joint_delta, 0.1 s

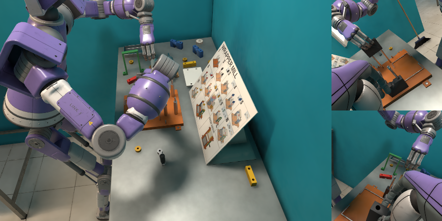R joints 68 42 -47 112 99 -88 -33, 355 -76 187, -26 0 -97, -11 99 3, 14, tips 15 31 124, 21 60 125, 4 59 125, -12 58 121. L joints 47 61 -24 120 97 -82 -49, 363 200 174, -1 1 -100, 0 100 1, 34, tips 15 -22 124, 21 -71 125, 4 -71 125, -13 -71 121. Torso joints 468. Base. Camera 408 -871 878, 1 70 -71, 99 -9 -7

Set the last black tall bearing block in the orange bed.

R465499486484472522463487t499532487i499480491m500491496r500494498 Lt501501500i500500500m500500500 B500500500
